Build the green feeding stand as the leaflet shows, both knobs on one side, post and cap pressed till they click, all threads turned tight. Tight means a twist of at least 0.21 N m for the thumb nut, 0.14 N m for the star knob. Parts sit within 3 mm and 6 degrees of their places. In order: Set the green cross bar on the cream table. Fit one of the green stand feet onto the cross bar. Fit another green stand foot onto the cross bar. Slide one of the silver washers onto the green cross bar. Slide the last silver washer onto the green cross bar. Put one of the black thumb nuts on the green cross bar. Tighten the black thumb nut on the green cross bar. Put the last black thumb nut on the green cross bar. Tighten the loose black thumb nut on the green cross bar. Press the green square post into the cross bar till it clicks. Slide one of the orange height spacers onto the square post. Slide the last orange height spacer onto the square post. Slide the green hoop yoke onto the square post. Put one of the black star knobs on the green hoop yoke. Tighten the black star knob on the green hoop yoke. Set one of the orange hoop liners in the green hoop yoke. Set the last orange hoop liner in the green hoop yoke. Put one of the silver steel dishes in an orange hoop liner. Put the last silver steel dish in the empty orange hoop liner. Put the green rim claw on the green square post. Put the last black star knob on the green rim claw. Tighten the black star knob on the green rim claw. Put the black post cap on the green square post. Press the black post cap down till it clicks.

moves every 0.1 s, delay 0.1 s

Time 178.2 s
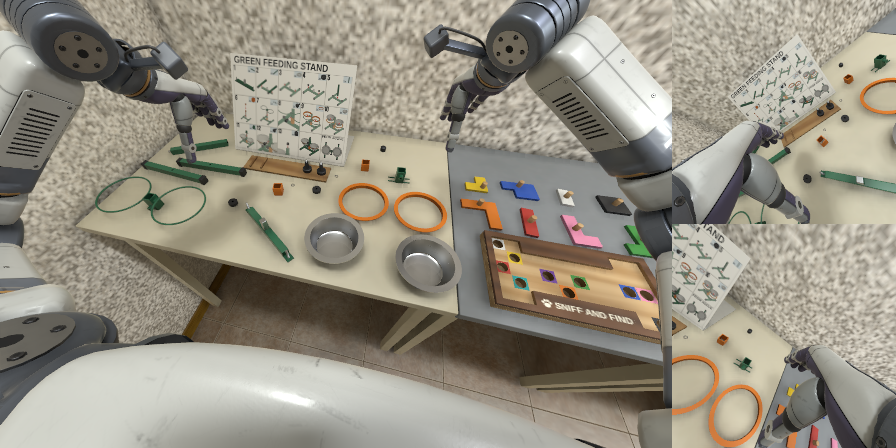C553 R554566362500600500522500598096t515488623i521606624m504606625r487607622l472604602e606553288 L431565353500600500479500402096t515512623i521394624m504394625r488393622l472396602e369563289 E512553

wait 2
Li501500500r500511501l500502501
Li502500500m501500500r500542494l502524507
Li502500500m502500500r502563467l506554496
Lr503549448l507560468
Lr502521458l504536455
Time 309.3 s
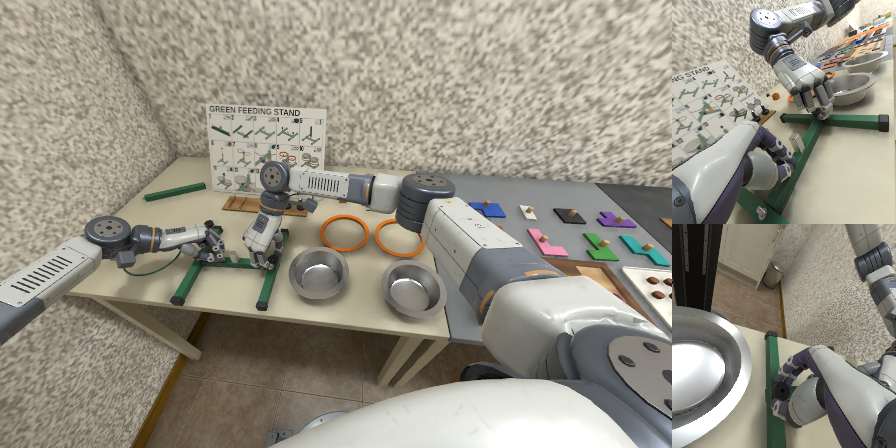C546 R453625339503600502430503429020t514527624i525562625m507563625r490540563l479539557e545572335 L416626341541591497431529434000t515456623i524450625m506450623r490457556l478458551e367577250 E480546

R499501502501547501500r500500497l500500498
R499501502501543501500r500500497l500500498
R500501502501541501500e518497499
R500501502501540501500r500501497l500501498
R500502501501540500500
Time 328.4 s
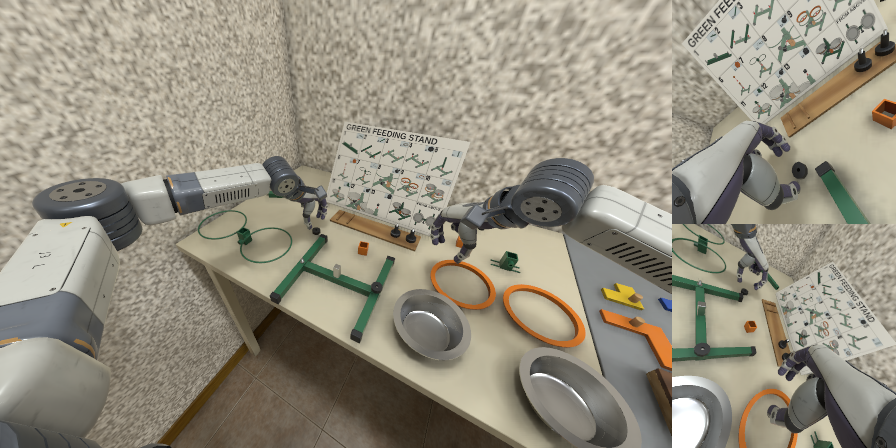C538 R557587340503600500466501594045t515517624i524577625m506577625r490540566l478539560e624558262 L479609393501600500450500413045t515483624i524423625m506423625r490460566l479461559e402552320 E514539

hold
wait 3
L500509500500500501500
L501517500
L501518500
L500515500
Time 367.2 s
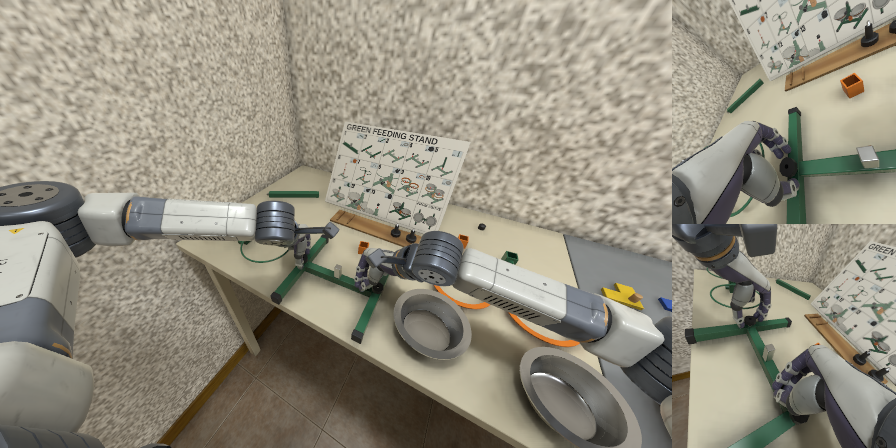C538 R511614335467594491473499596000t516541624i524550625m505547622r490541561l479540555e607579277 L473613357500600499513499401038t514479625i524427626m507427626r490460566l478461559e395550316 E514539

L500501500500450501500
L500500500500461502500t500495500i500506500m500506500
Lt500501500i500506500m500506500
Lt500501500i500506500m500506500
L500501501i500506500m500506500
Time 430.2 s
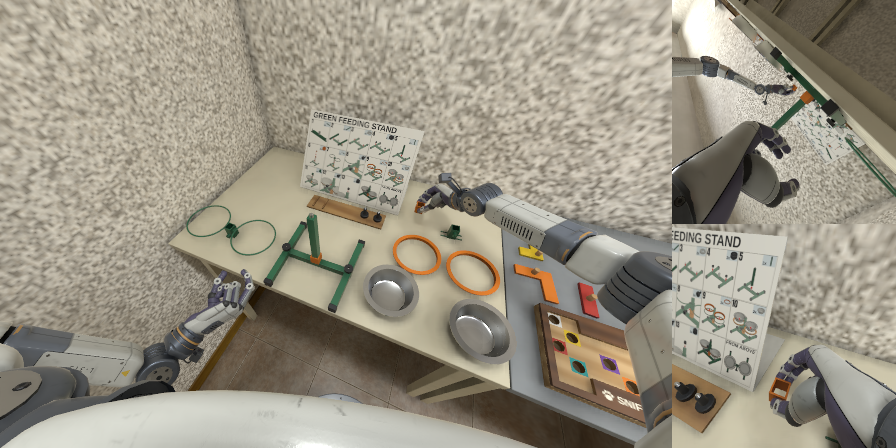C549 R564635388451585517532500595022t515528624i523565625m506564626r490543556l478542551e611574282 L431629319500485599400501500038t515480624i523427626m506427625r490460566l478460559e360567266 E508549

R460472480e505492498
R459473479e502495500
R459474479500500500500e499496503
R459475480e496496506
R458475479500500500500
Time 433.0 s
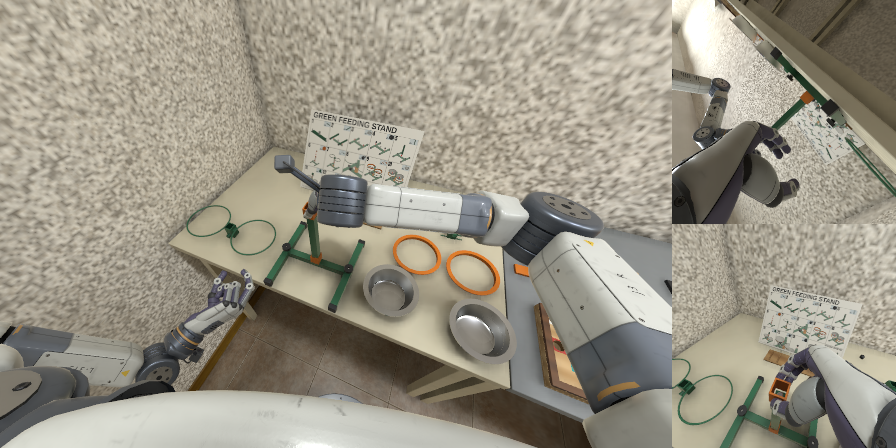C549 R481596346453586520535497594022t515527624i523565625m506564625r490543556l478542551e577568306 L431629319500485599400502500038t515480624i523427626m506427625r490460566l478460559e361567266 E508549

R501507501
R500507500
hold
hold
hold
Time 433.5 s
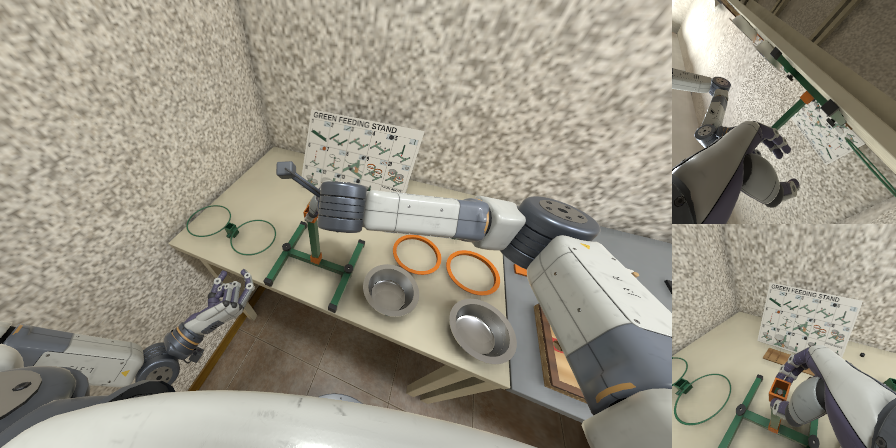C549 R481599346453586520536498593022t515527624i523565625m506564625r490543556l478542551e577570305 L431629319500485599400502500038t515480624i523427626m506427625r490460566l478460559e361567266 E508549

R500506500
R500514500
R500522500e502510497
R500527500e502512496
R500530500e502514495
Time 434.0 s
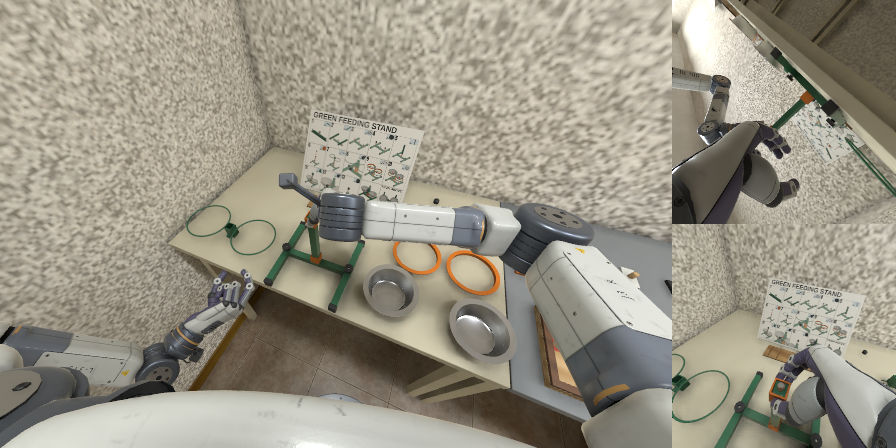C549 R481607346453586520535497593022t515527624i523565625m506564625r490543556l478542551e577574304 L431629319500485599400501500038t515480624i523427626m506427625r490460566l478460559e360567266 E508549

R500530500e501516494
R500530500e501515494
R500530500e501514494
R500530500e500515494
R500530500e500515494
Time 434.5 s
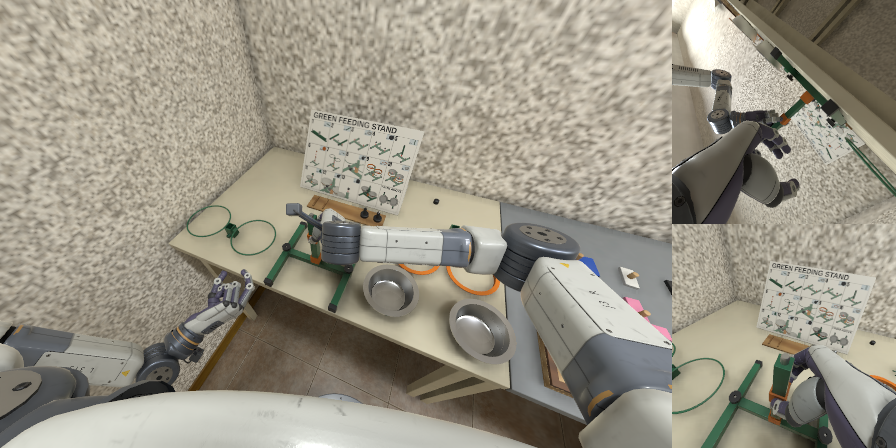C549 R481624346453586520535497593022t515527624i523565625m506564625r490543556l478542551e577582301 L431629319500485599400502500038t515480624i523427626m506427625r490460566l478460559e361567266 E508549

R500530500e499514494
R500528500e499513494
R500524499e499512494
R500518500e499508496
R500512500
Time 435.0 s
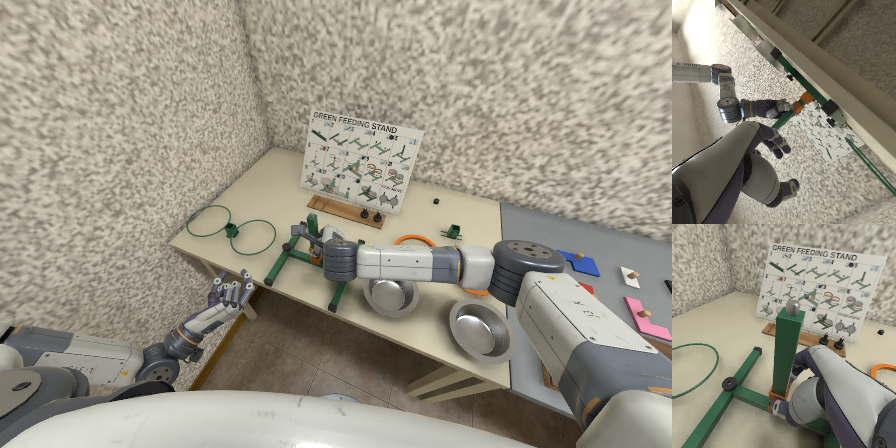C549 R481638346453586520535498593022t515527624i523565625m506564625r490543556l478542551e576589298 L431629319500485599400501500038t515480624i523427626m506427625r490460566l478460559e361567266 E508549

R500507500t501511497i500496499m500493497
Rt500504499i500499499m500498499
Rt500499500i500501500m500501500
Rt500497500i500503500m500503500
Rt500495500i500505500m500505500
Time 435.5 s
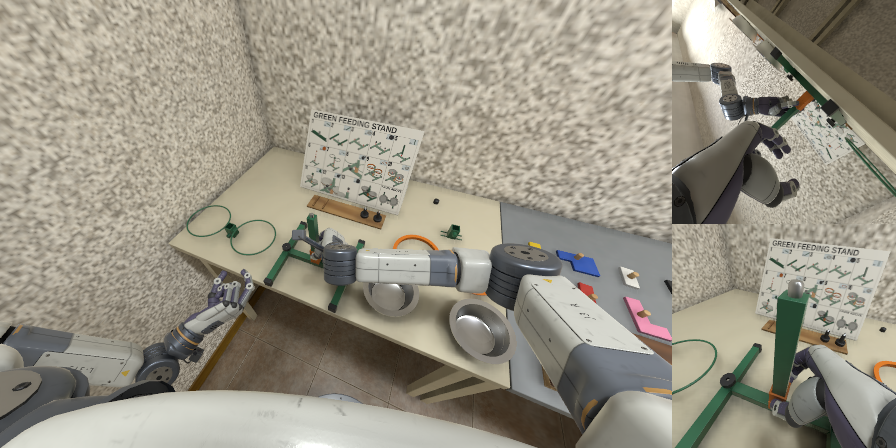C549 R481640346453586520536497593026t515525624i524566625m507566625r490543556l478542551e576590298 L431629319500485599400501500038t515480624i523427626m506427625r490460566l478460559e361567266 E508549

Rt500495500i500506500m500507500r500500503l500499502
Rt500498500i500503500m500504500r500499504l501497503
Rr501497505l501498505
R501499500t500496500i500505500m500505500r500498505l501499503
R505492498r500499505
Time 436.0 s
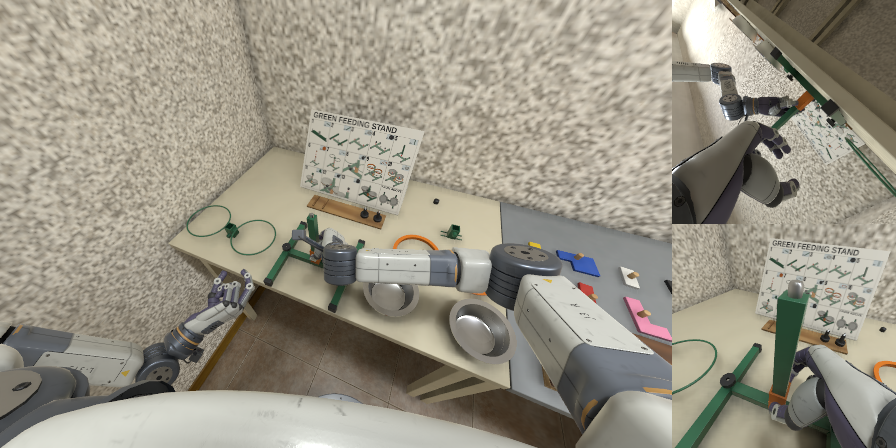C549 R481640346453586520535497593037t515521624i524573625m507573625r490540562l479539556e576589298 L431629319500485599400502500038t515480624i523427626m506427625r490460566l478460559e361567266 E508549

R509484496r500501503l500500502
R511480496r500500502
R511480496l500500502e513488501
R510481496r500500501l501500502e514488501
R509482496e512491500
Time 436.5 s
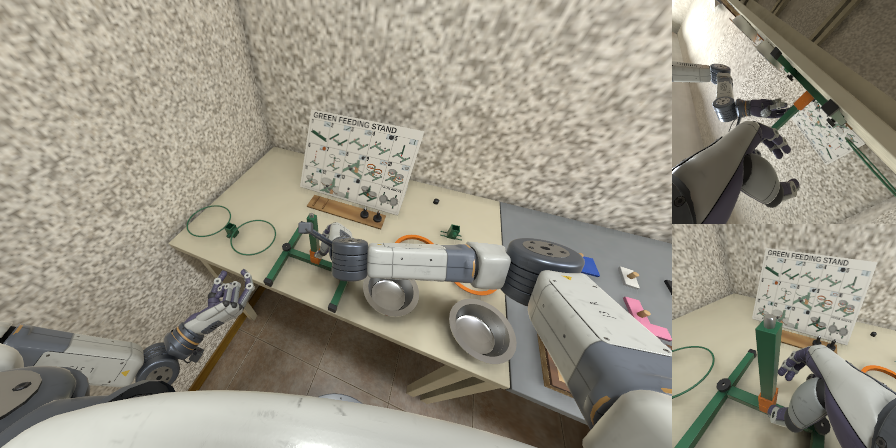C549 R486630344453586520536497593044t515517624i524576625m507577625r490540566l479539559e582585298 L431629319500485599400501500038t515480624i523427626m506427625r490460566l478460559e360567266 E508549

R506489497e507494500
R502496499
hold
hold
hold
hold
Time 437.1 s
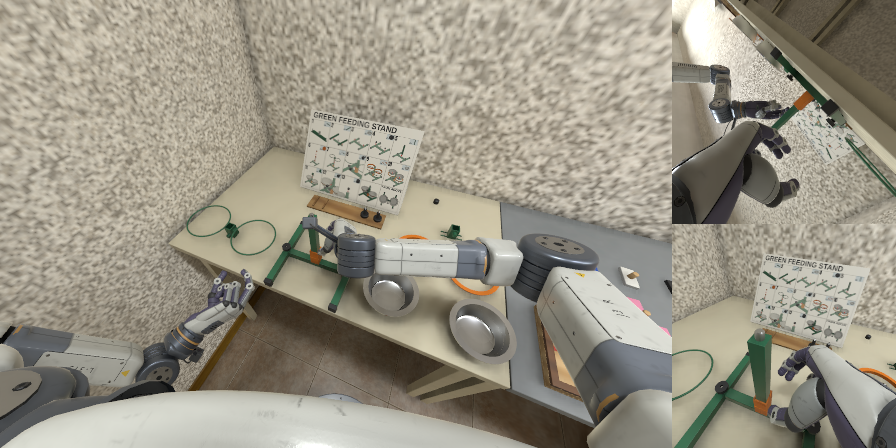C549 R488627343453586520536497593044t515517624i524576625m507577625r490540566l479539559e584583298 L431629319500485599400502500038t515480624i523427626m506427625r490460566l478460559e361567266 E508549

R502492500
R506483500
R513471501
R519463501e520477500
R524458501e524472498
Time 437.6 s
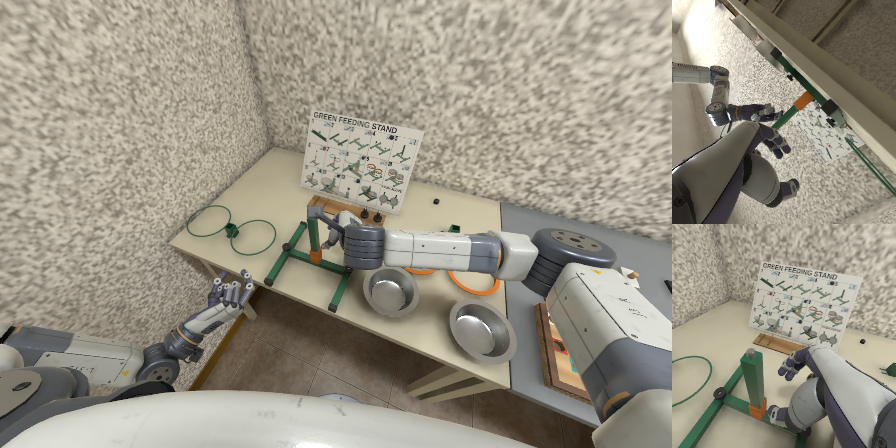C549 R493615343453586520536497593044t515517624i524576625m507577625r490540566l479539559e589577298 L431629319500485599400502500038t515480624i523427626m506427625r490460566l478460559e361567266 E508549

R526457501e526473495
R528456501e527473492
R529458501e527475489
R529458501e527475487
R529459501e525473486
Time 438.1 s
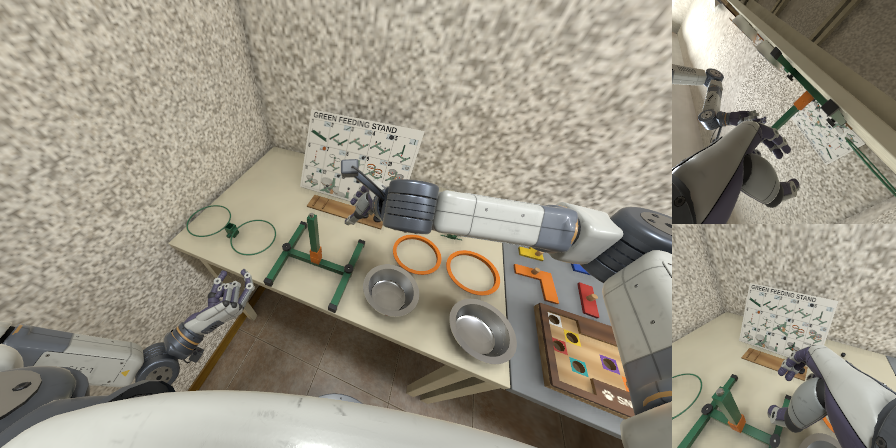C549 R508592344453586520536497593044t515517624i524576625m507577625r490540566l479539559e603562293 L431629319500485599400502500038t515480624i523427626m506427625r490460566l478460559e361567266 E508549

R530457502
R529460501
R524468501
R517477501
R508488501
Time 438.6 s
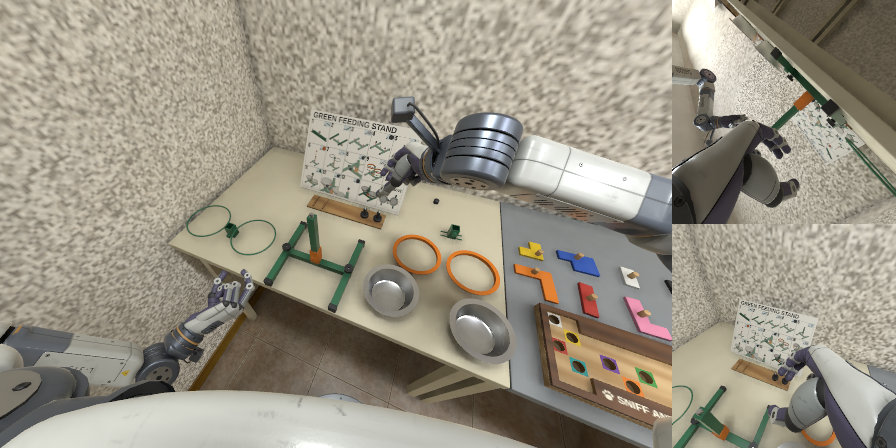C549 R522573344453586520535497593044t515517624i524576625m507577625r490540566l479539559e613552286 L431629319500485599400501500038t515480624i523427626m506427625r490460566l478460559e360567266 E508549

hold
R500500501
hold
hold
B500500503
B500500510
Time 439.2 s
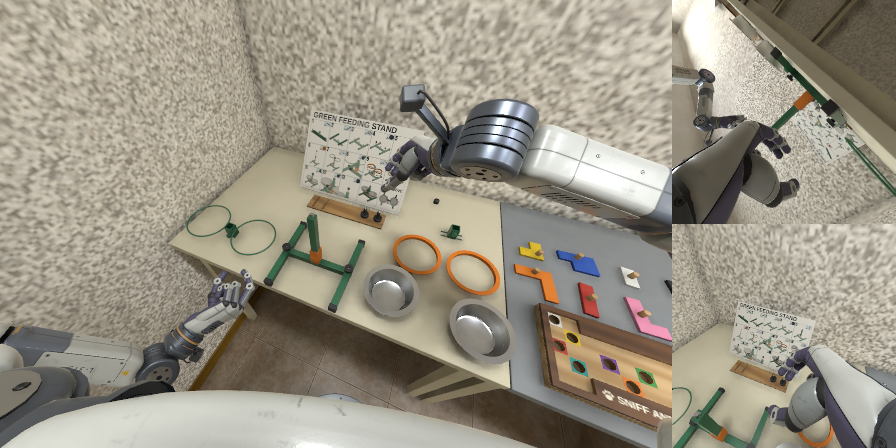C549 R523572344453586520535497593044t515517624i524576625m507577625r490540566l479539559e613551285 L431629319500485599400501500038t515480624i523427626m506427625r490460566l478460559e360567266 E508549

B500500518
B500500526
B500500532
B500500538
B500500545
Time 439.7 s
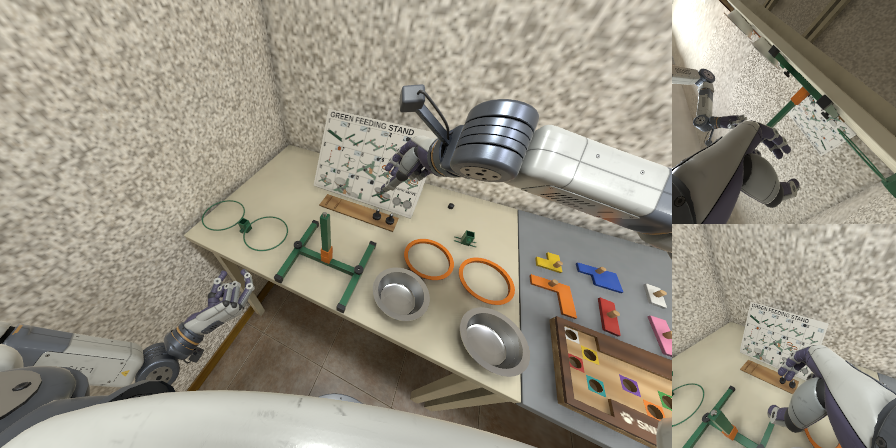C549 R523572344453586520535497593044t515517624i524576625m507577625r490540566l479539559e612551287 L431629319500485599400502500038t515480624i523427626m506427625r490460566l478460559e360567264 E508549

B500500552
B500500558
B500500563
B500500566
B500500571
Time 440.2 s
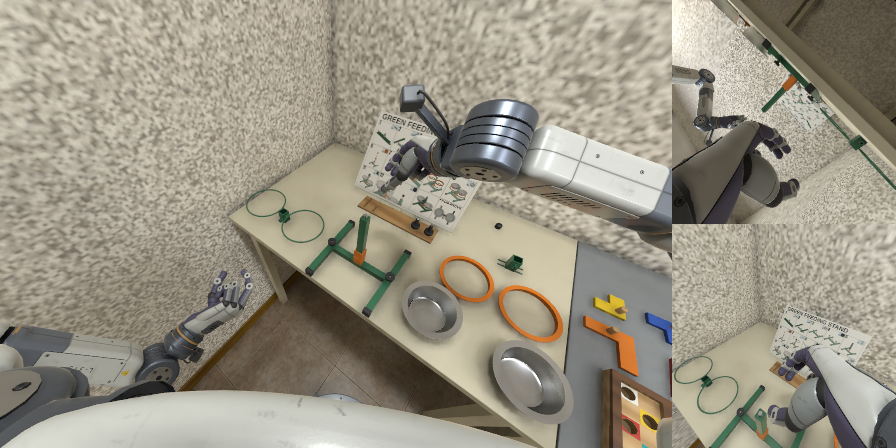C549 R523572344453586520535498593044t515517624i524576625m507577625r490540566l479539559e612551288 L431629319500485599400502500038t515480624i523427626m506427625r490460566l478460559e359567262 E508549

B500500575
B500500578
B500500579
B500500582
B500500583
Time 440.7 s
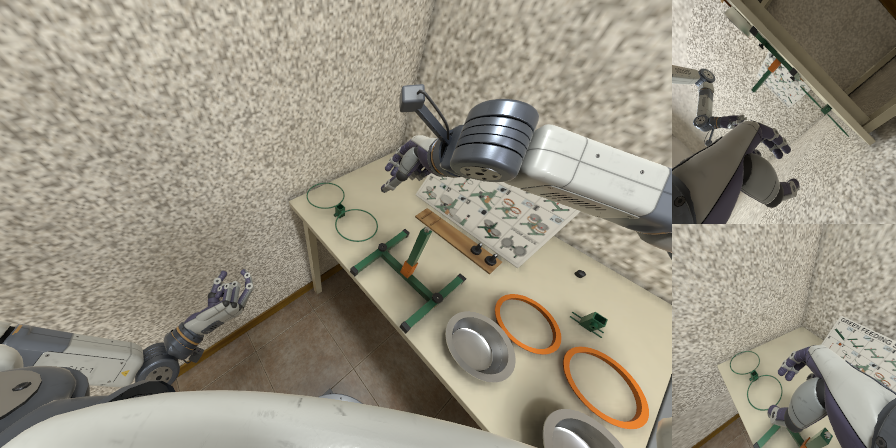C549 R523572344453586520535498593044t515517624i524576625m507577625r490540566l479539559e611551289 L431629319500485599400501500038t515480624i523427626m506427625r490460566l478460559e359567262 E508549

B500500583
B500500583
B500500582
R500500499500500501500 B500500580
B500500578
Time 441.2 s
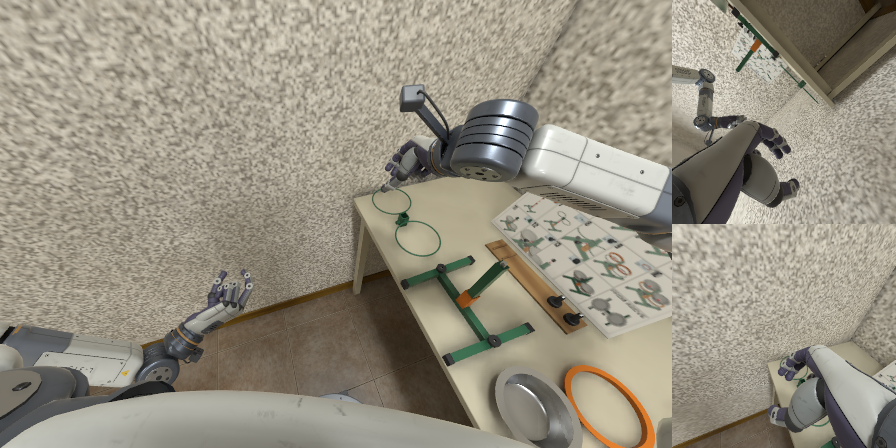C549 R523572344453586520535498593044t515517624i524576625m507577625r490540566l479539559e611552289 L431629319500485599400502500038t515480624i523427626m506427625r490460566l478460559e359567262 E508549

B500500575
B500500572
B500500566
B500500562
R501500500 B500500557
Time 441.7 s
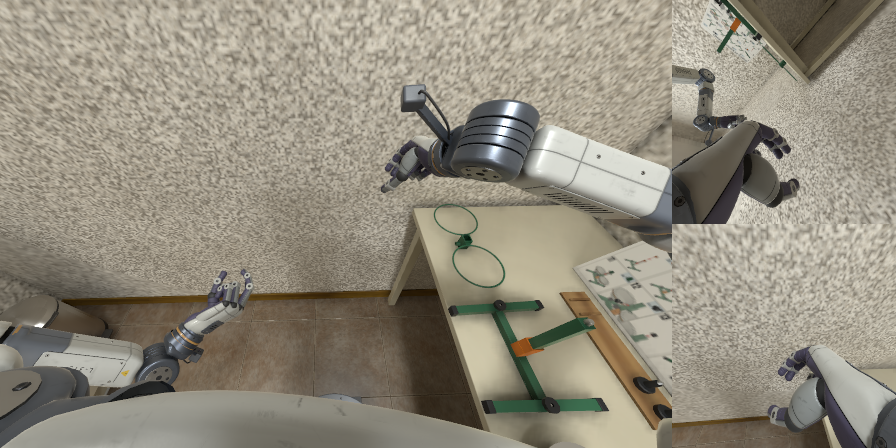C549 R523572344453586520535498593044t515517624i524576625m507577625r490540566l479539559e612552288 L431629319500485599400502500038t515480624i523427626m506427625r490460566l478460559e360567263 E508549

B500500552
B500500546
B500500539
B500500532
B500500525
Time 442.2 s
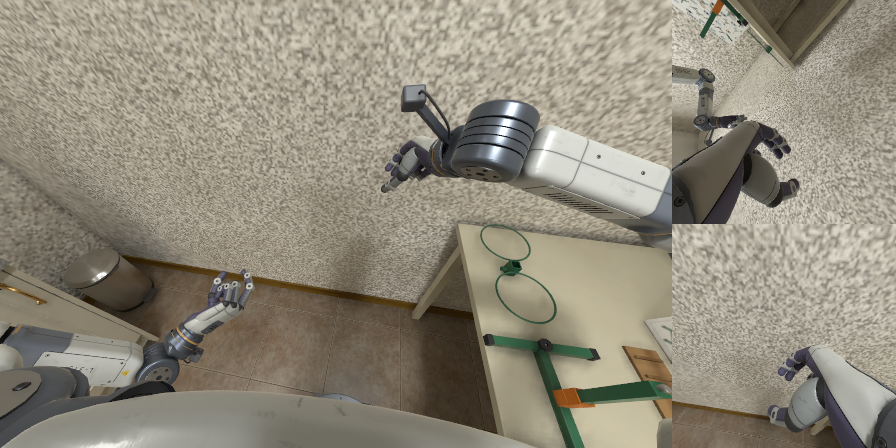C549 R523572344453586520535498593044t515517624i524576625m507577625r490540566l479539559e613552286 L431629319500485599400502500038t515480624i523427626m506427625r490460566l478460559e360567265 E508549

B500500519
B500500511
hold
hold
hold
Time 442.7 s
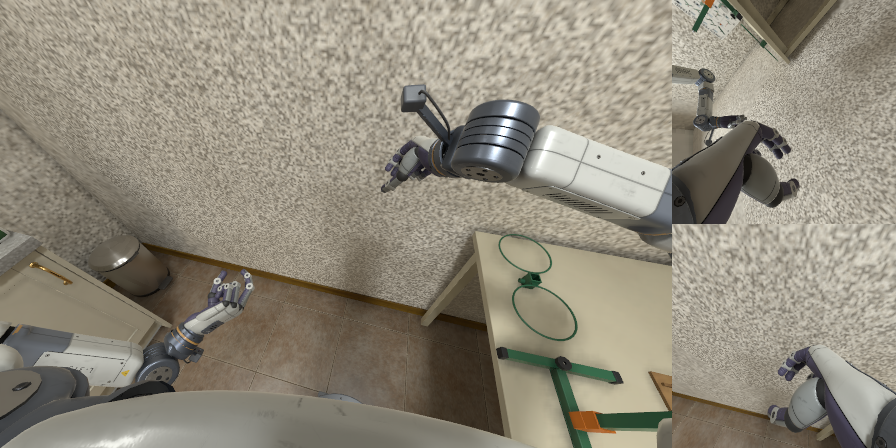C549 R523572344453586520535498593044t515517624i524576625m507577625r490540566l479539559e614552285 L431629319500485599400502500038t515480624i523427626m506427625r490460566l478460559e361567266 E508549

E491500
E469499
E437498
E404497
E377496
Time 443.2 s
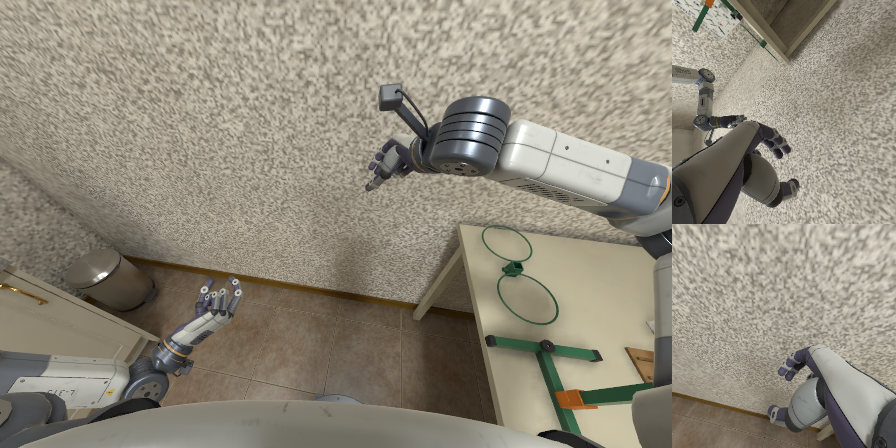C549 R504572347450586512520498598044t515517624i524576625m507577625r490540566l479539559e603552303 L418629307484485597401502484038t515480624i523427626m506427625r490460566l478460559e356567244 E498549

E361496
E357496
E365496
E384497
E415497
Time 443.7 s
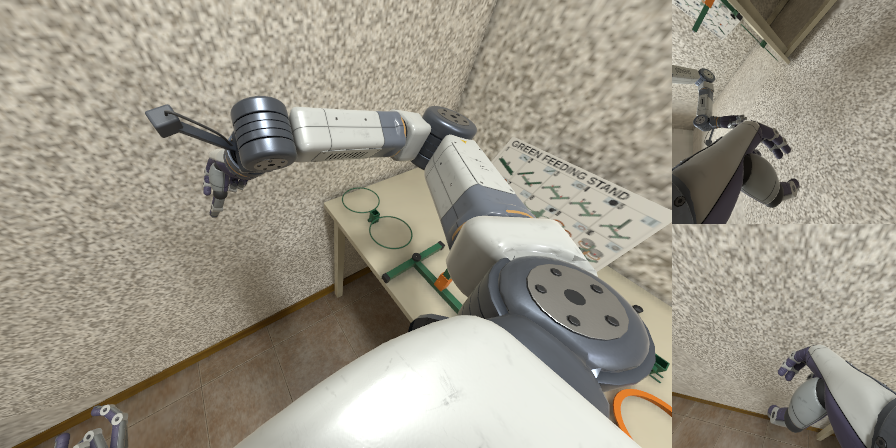C548 R422572322455586475449498586044t515517624i524576625m507577625r490540566l479539559e526552356 L385630235423485562437502422038t515480624i523427626m506427625r490460566l478460559e382567147 E456548

E451498
hold
hold
hold
hold
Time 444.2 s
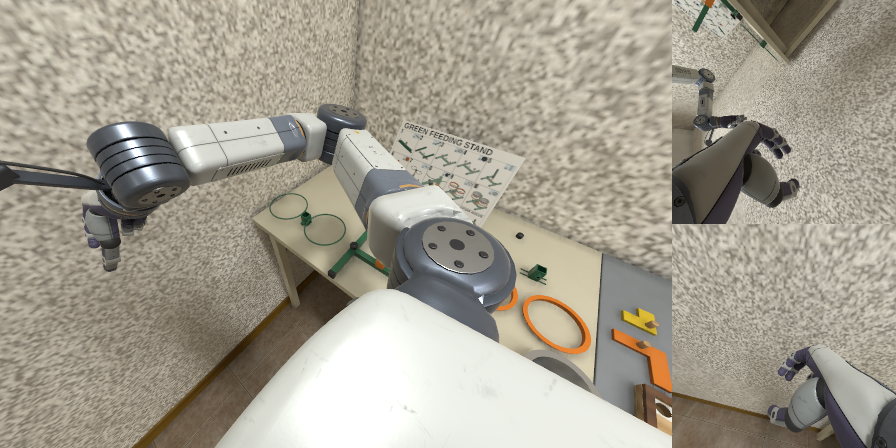C547 R403573303462586466431498572044t515517624i524576625m507577625r490540566l479539559e496552360 L387630209411485542457502410038t515480624i523427626m506427625r490460566l478460559e404567123 E443547

hold
hold
R501498501500504500500
R503498503500508500500
R509500510500513499500
R515504518500517499500
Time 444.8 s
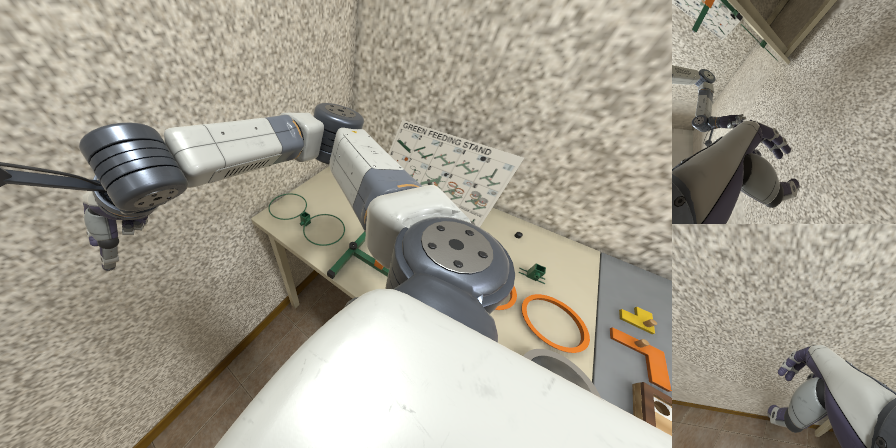C547 R405572305458586470440498580044t515517624i524576625m507577625r490540566l479539559e495552359 L387630209411485542457502410038t515480624i523427626m506427625r490460566l478460559e404567123 E443547

R521510526500518500500
R526516533500518500500
R529519537500517499500e533505508
R529521538500515499500e539505508
R529524538500514499500e540507505
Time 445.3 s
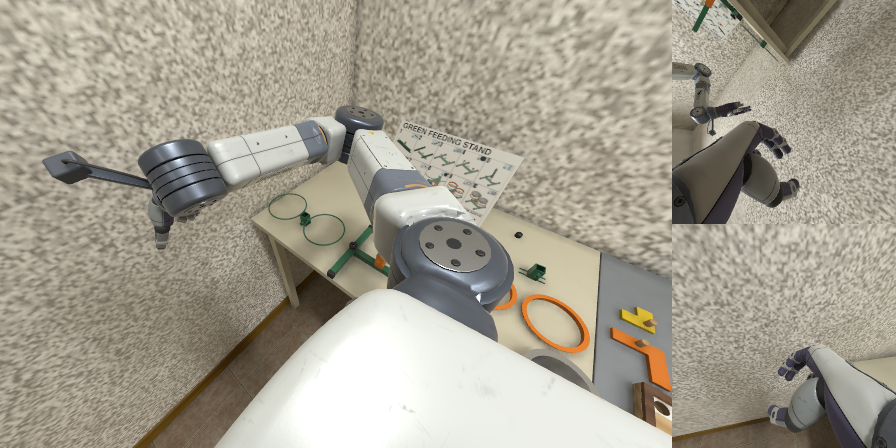C547 R418581324451586485468499595044t515517624i524576625m507577625r490540566l479539559e510555363 L387630209411485542457501410038t515480624i523427626m506427625r490460566l478460559e404567123 E443547

R529524538500513499500
R529525539500513499500
R528525539500512499500
R528525538500512500500
R528526538500512500500
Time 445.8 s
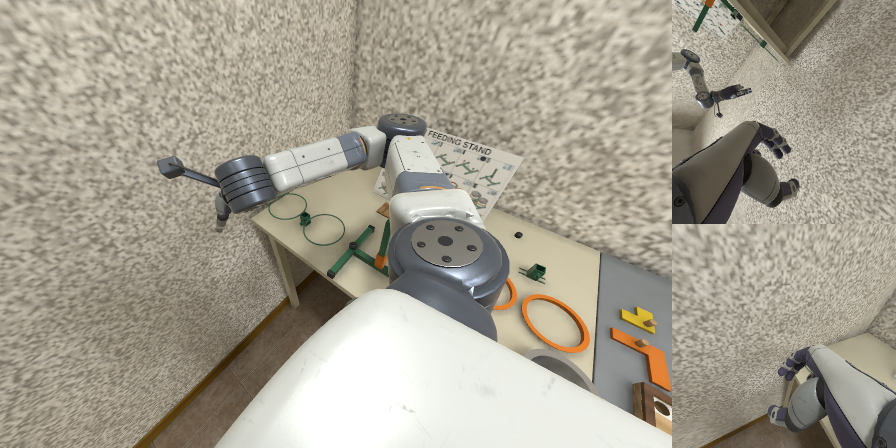C547 R434594345450586496492499600044t515517624i524576625m507577625r490540566l479539559e532558363 L387630209411485542457501410038t515480624i523427626m506427625r490460566l478460559e404567123 E443547

R527527537500511499500
R527527537500512499500
R527527537500512500500
R527528537500512500500
R526529537500512499500
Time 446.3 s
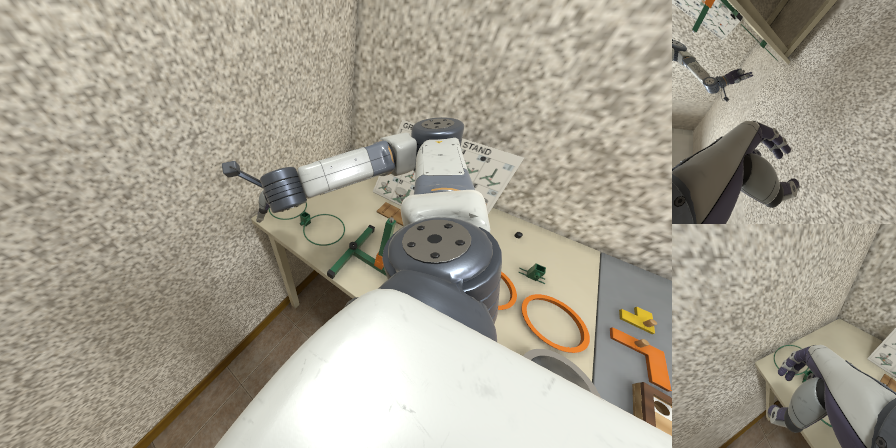C547 R449610366451587507514500599044t515517624i524576625m507577625r490540566l479539559e549558359 L387630209411485542457502410038t515480624i523427626m506427625r490460566l478460559e404567123 E443547

R525529536500512499500
R525529537500513500500
R525530537500514500500e506499498
R524532535500515499500e498500501
R522532534500517499500e493506502
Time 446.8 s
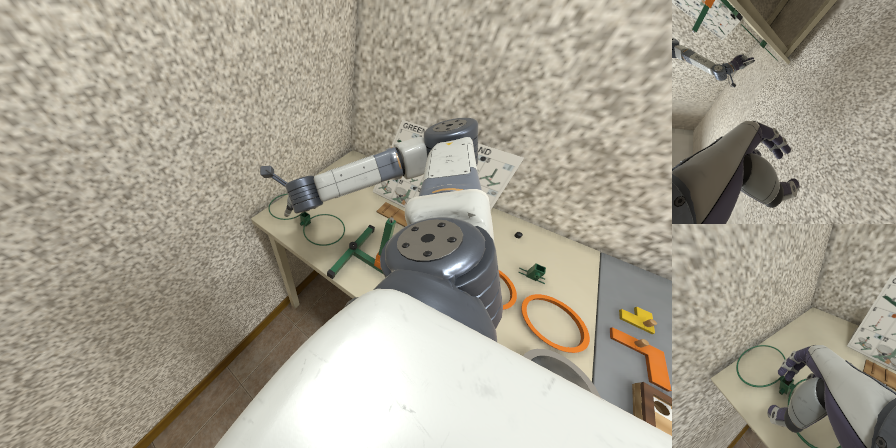C547 R463626387455587519538500592044t515517624i524576625m507577625r490540566l479539559e553558357 L387630209411485542457502410038t515480624i523427626m506427625r490460566l478460559e404567123 E443547

R517531529500518499500e489512503
R513529523500518499500e484513504
R506521514500514500500
R501513506500510500500
R500506502500506499500
